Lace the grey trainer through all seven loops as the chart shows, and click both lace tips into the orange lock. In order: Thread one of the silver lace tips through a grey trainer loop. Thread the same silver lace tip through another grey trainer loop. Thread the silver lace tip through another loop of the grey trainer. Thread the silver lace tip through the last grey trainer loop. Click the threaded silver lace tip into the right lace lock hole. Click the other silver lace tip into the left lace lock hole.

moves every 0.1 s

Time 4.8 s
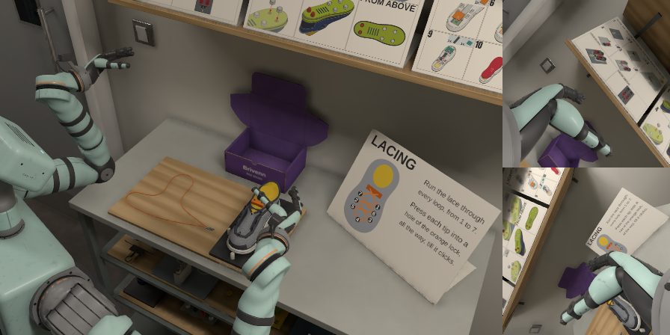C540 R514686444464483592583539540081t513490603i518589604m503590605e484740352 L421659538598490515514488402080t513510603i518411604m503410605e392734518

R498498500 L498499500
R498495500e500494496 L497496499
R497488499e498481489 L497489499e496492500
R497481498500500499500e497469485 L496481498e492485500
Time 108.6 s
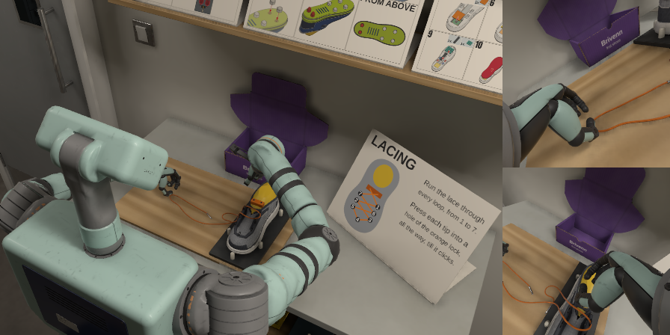C540 R499742513455589499547524585003t514528590i515551592m506537562e536708424 L438780543527595485451500413006t514475591i515449592m505464562e362725479

L519488482500499499500t501497499
L526493476499499499500
L531497472499499498500
L530499473499498498500
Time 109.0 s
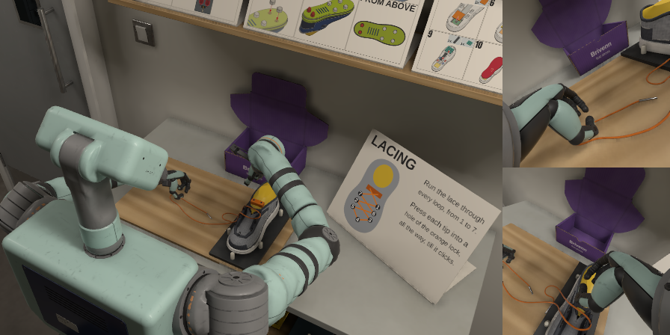C540 R499742513455589499547524585003t514528590i515551592m506537562e536708424 L447777535528595485452500412003t515472591i515449592m505464562e365728478

L523500478
L515500485
L506499493500500499500
hold
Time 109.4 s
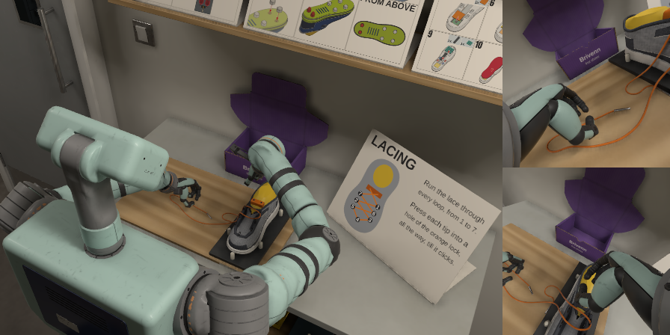C540 R499742513455589499547524585003t514528590i515551592m506537562e536708425 L456778527529594485454500411003t515472590i515449592m505464562e368731476

hold
hold
hold
R498499498 L506500496500506500500
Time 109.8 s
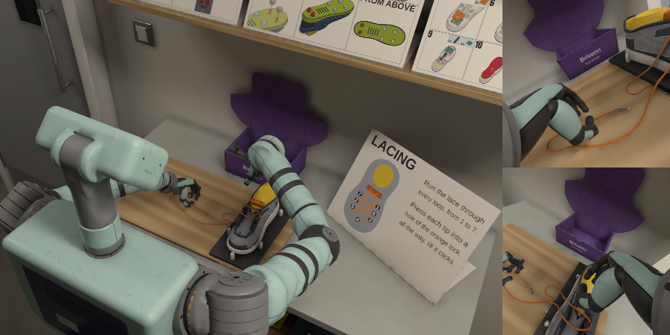C540 R499742513455589499547524585003t514528590i515551592m506537562e536708424 L456778527530594485454500411003t515472590i515449592m505464562e368731476

R496500498 L511501493500512500500
R495501498500499500500 L512502492500514500500
R494501498 L512502492500515500500
R494500498 L512502492500515500500
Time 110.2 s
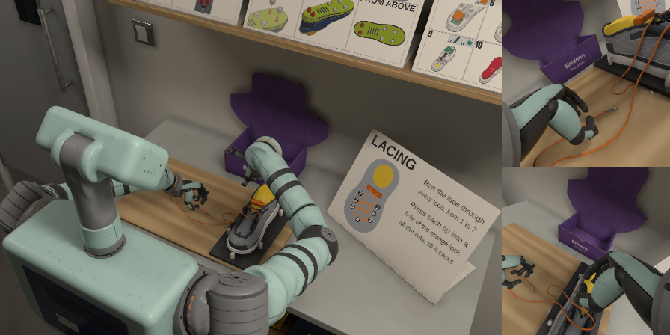C540 R497743513455589499546524585003t514528590i515551592m506537562e535708425 L461779524526594479437500423003t515472590i515449592m505464562e371729479

R494500498 L512502492500514500500
R492502497 L512503491500513500500
R489503497500499500500 L512505491499512500500
R488502497 L508506494499507500500
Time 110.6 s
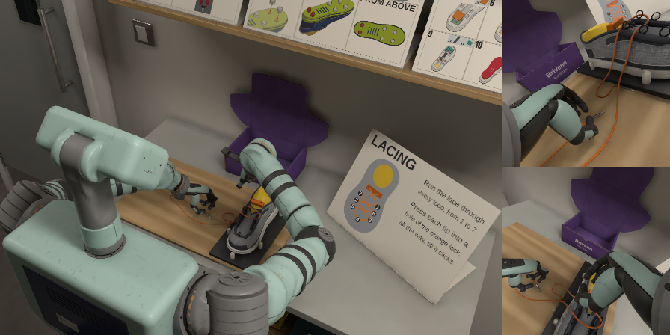C540 R494744512455589498546525585003t514528590i515551592m506537562e534709425 L466781521522594474424500435003t515472590i515449592m505464562e376728482

R489502498 L503507497500502500500
R490502498 L500506498
R491502498501499501500 L499505499
R492501498
